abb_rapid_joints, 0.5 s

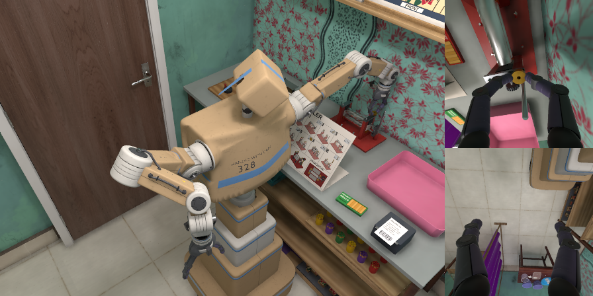R joints -14 134 16 133 -56 27 64, 274 -383 229, 0 0 -100, 0 100 0, 126, tips 0 -74 146, 0 74 147. L joints -15 116 -75 57 4 59 -2, 87 796 162, -1 -1 -100, 21 98 -1, 18, tips 0 18 145, 0 -17 145. Torso joints 505. Base. Camera 813 -694 1345, -58 43 -69, 60 80 -2
T_ROB_R: MoveAbsJ [-13.5,133.8,16.0,133.1,-56.1,27.1,63.6], vmax, fine, tool0;
T_ROB_R: g_MoveTo 126.1;
T_ROB_R: Set_thumb [0.0,-74.4,146.1];
T_ROB_R: Set_index [0.0,73.6,146.7];
T_ROB_L: MoveAbsJ [-14.8,116.3,-75.3,57.0,4.5,58.5,-2.0], vmax, fine, tool0;
T_ROB_L: g_MoveTo 18.4;
T_ROB_L: Set_thumb [0.0,17.7,145.2];
T_ROB_L: Set_index [0.0,-17.3,145.1];
Set_torso [505.2];
Set_base [0.0,0.0,0.0];

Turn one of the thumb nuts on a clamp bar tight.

T_ROB_R: MoveAbsJ [-13.3,133.8,15.9,133.1,-56.2,27.3,63.6], vmax, fine, tool0;
T_ROB_L: MoveAbsJ [-23.2,115.1,-82.7,52.6,32.9,57.3,-23.5], vmax, fine, tool0;
T_ROB_L: g_MoveTo 3.4;
T_ROB_L: Set_thumb [0.0,-7.9,132.4];
T_ROB_L: Set_index [0.0,16.4,126.4];
Set_torso [504.3];
Set_base [0.1,0.0,0.0];
